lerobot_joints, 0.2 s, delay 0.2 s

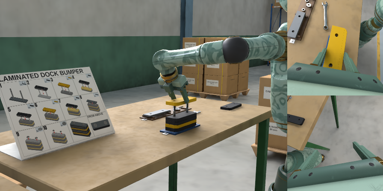R joints -28 70 44 107 -108 87 -64, 408 -482 147, 44 37 -82, 64 -77 0, 110. L joints 98 99 -100 96 -85 96 -121, 344 484 133, 8 -56 -82, -99 -13 -1, 54. Torso joints 325. Base. Camera -618 1566 403, 73 -66 -17, -67 -74 0
{"right_j1.pos": -28.3, "right_j2.pos": 69.7, "right_j3.pos": 44.2, "right_j4.pos": 106.8, "right_j5.pos": -108.0, "right_j6.pos": 87.2, "right_j7.pos": -64.2, "right_grip.pos": 100, "left_j1.pos": 98.3, "left_j2.pos": 99.3, "left_j3.pos": -99.9, "left_j4.pos": 95.5, "left_j5.pos": -84.9, "left_j6.pos": 96.0, "left_j7.pos": -121.2, "left_grip.pos": 49, "t1.pos": 325.5, "forward.pos": 0.0, "left.pos": 0.0, "turn_left.pos": 0.0}

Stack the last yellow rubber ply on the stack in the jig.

{"right_j1.pos": -28.3, "right_j2.pos": 69.7, "right_j3.pos": 44.2, "right_j4.pos": 106.8, "right_j5.pos": -108.0, "right_j6.pos": 87.2, "right_j7.pos": -64.2, "right_grip.pos": 100, "left_j1.pos": 97.9, "left_j2.pos": 99.1, "left_j3.pos": -100.5, "left_j4.pos": 95.4, "left_j5.pos": -84.2, "left_j6.pos": 94.9, "left_j7.pos": -121.4, "left_grip.pos": 43, "t1.pos": 325.5, "forward.pos": -0.2, "left.pos": -0.2, "turn_left.pos": 0.0}
